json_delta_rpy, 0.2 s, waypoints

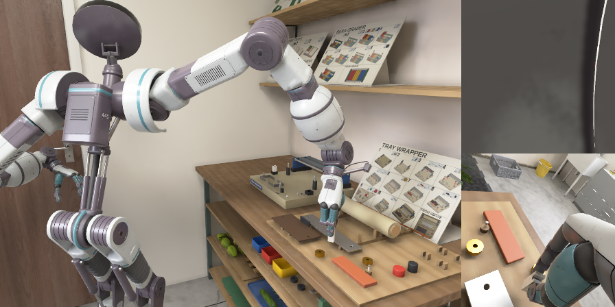R -30 -841 904, 0 0 -100, -96 27 0, 4, tips 21 40 153, 24 73 155, 9 55 79. L 154 340 845, -36 -28 -89, -25 95 -19, 93, tips 21 -1 153, 30 -115 154, 6 -115 154. Base. Camera -1045 -810 1397, 93 27 -24, 28 -96 -2

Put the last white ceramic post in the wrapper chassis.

{"right": {"position": {"x": 19.9, "y": 3.2, "z": 18.8}, "rotation": {"roll": 0.1, "pitch": 0.3, "yaw": 6.8}, "grip": 0.00, "thumb": {"thumb_x": 2.1, "thumb_y": 14.6, "thumb_z": -4.0}, "index": {"index_x": 2.3, "index_y": -14.0, "index_z": -4.1}, "middle": {"middle_x": 0.0, "middle_y": 0.1, "middle_z": -0.1}}, "left": {"position": {"x": 0.2, "y": 0.1, "z": -0.1}, "thumb": {"thumb_x": 0.2, "thumb_y": -0.3, "thumb_z": -0.4}, "index": {"index_x": 0.0, "index_y": 0.3, "index_z": -0.3}, "middle": {"middle_x": 0.0, "middle_y": -0.2, "middle_z": 0.0}}, "base": {"forward": 0.1, "left": 0.1, "turn_left": 0.0}}
